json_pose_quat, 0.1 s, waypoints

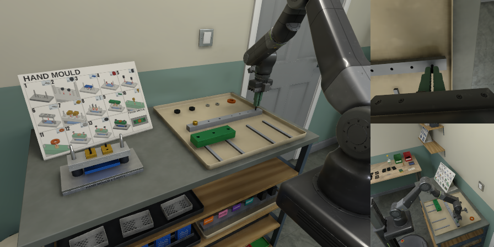R 622 -218 65, 0 0 -100, 0 -100 0, 4. Base. Camera -113 575 499, 77 -42 -48, -46 -89 3
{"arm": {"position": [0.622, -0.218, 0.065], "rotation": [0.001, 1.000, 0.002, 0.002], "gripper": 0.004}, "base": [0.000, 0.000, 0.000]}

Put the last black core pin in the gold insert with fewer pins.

{"arm": {"position": [0.623, -0.217, 0.083], "rotation": [0.001, 1.000, 0.006, 0.001], "gripper": 0.000}, "base": [0.000, 0.000, -0.001]}
